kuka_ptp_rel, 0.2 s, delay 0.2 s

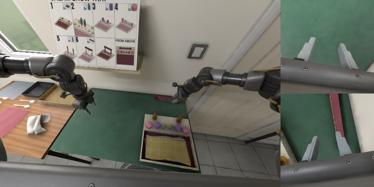R joints 91 38 -114 93 -47 -1 64, 589 -237 867, 20 27 -94, 97 -18 16, 40. L joints 108 48 -117 126 -72 2 69, 425 322 952, 0 0 -100, 99 -10 0, 55. Torso joints 750. Base. Head 3 49. Camera 128 4 1443, 66 3 -75, 5 -100 0

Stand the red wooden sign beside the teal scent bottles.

R: PTP_REL {A1 0.12, A2 -4.86, A3 -0.81, A4 -3.78, A5 -3.23, A6 -0.69, A7 1.83}
